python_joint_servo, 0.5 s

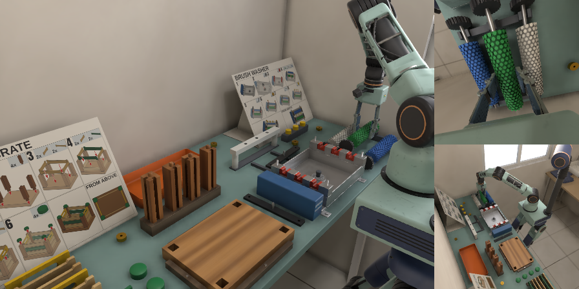R joints 33 55 -39 85 40 54 6, 330 -486 79, 0 -1 -100, 100 0 0, 47. Torso joints 385. Base. Camera -110 820 654, 61 -66 -45, -73 -68 0
arm.servo_j([0.579, 0.967, -0.687, 1.481, 0.692, 0.943, 0.108])
arm.gripper.move(0.047)
torso.move(0.385)
base.move(0.000, 0.000, 0.000)

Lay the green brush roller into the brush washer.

arm.servo_j([0.400, 0.712, -0.768, 1.740, 0.593, 0.934, 0.164])
arm.gripper.move(0.038)
